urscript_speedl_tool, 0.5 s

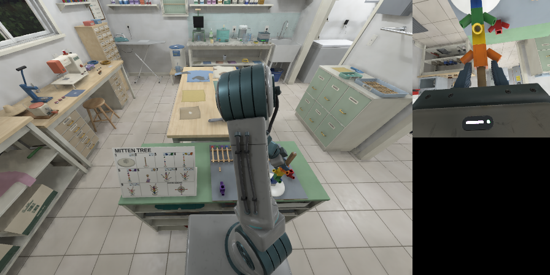R 384 574 372, 72 69 -5, 7 0 100, 39. Base. Camera 1605, 0 72 69, 100 0 0

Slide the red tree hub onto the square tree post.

speedl(in_tool([0.018, 0.011, -0.070, 0.01, 0.00, 0.06]), a=5)
rq_move(162)
set_base([0.000, 0.000, 0.000])
